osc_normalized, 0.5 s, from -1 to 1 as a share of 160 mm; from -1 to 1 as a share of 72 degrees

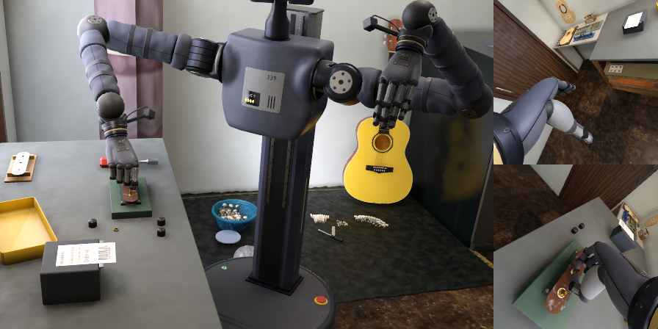R 470 -207 37, 0 0 -100, 59 80 0, 2, tips 17 34 106, 19 57 108, 7 45 63, -10 42 56, -22 41 51. L 374 411 346, 0 0 -100, -100 0 0, 96, tips 15 12 123, 21 -106 124, 4 -106 125, -13 -107 122, -28 -104 102. Camera 1607 669 740, -83 -39 -40, -45 89 6

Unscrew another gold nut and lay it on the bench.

[-0.003, 0.008, 0.001, -0.001, -0.006, 0.523, 1.00, 0.000, 0.000, 0.000, 0.000, 0.000, 0.000, 0.000, 0.000, 0.000, 0.000, 0.000, 0.000, 0.000, 0.000, 0.000, 0.000, 0.000, 0.000, 0.000, 0.000, 0.000, -1.00, 0.000, 0.000, 0.000, 0.000, 0.000, 0.000, 0.000, 0.000, 0.000, 0.000, 0.000, 0.000, 0.000, 0.000, 0.000]
